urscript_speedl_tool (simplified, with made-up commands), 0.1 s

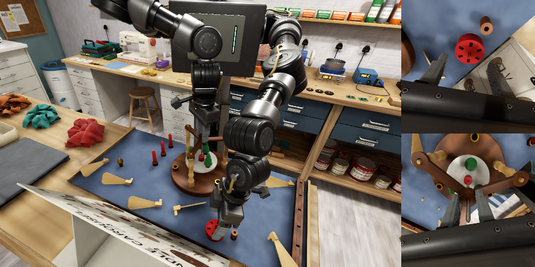R 18 403 540, 0 100 0, -49 0 87, 27. L 57 521 306, -26 97 0, -2 0 -100, 70. Camera 587, 2 59 81, 100 -3 0

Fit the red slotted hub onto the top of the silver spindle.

right: speedl(in_tool([0.001, -0.004, 0.012, 0.00, 0.00, 0.00]), a=5)
right: rq_move(219)
left: speedl(in_tool([0.000, 0.000, 0.000, 0.00, 0.00, 0.00]), a=5)
left: rq_move(93)
